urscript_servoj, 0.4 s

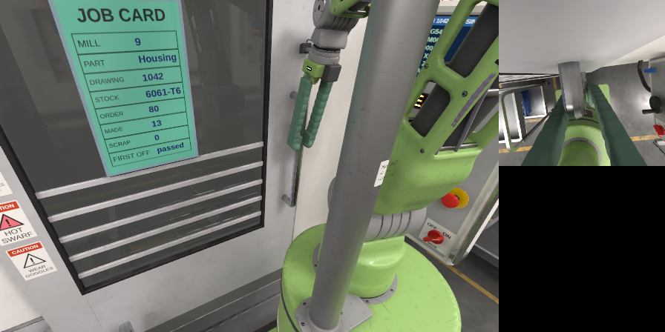R joints 15 -24 133 5 62 -18, 360 -54 1286, 17 3 -98, 1 -100 -3, 21. Torso joints 104. Camera -162 378 1596, 76 -39 -51, -46 -89 0
servoj([0.2696, -0.4198, 2.3168, 0.0842, 1.0866, -0.3088])
rq_move(217)
set_torso([0.104])

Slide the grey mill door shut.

servoj([0.3671, -0.3962, 2.3029, 0.0750, 1.0765, -0.3983])
rq_move(236)
